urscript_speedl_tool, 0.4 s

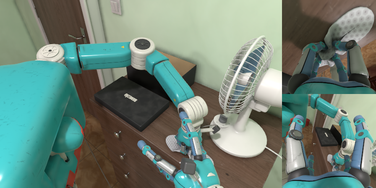R 43 375 264, -39 7 92, 85 40 33, 126, tips 0 -73 123, 72 0 123, 0 72 123, -72 0 123. L 136 659 434, 3 100 1, 73 -2 -68, 30, tips 0 19 122, 9 0 122, 0 -25 121, -8 0 121. Camera 673, -4 65 76, 100 6 0

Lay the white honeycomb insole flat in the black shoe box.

speedl(in_tool([0.000, 0.000, 0.000, 0.00, 0.00, 0.00]), a=5) # right
rq_move(0) # right
set_thumb([0.000, 0.000, 0.000]) # right
set_index([0.000, 0.000, 0.000]) # right
set_middle([0.000, 0.000, 0.000]) # right
set_ring([0.000, 0.000, 0.000]) # right
speedl(in_tool([0.001, 0.002, -0.004, 0.00, 0.00, 0.00]), a=5) # left
rq_move(186) # left
set_thumb([0.000, 0.003, 0.001]) # left
set_index([0.007, 0.000, 0.004]) # left
set_middle([0.000, -0.004, 0.001]) # left
set_ring([-0.005, 0.000, 0.005]) # left
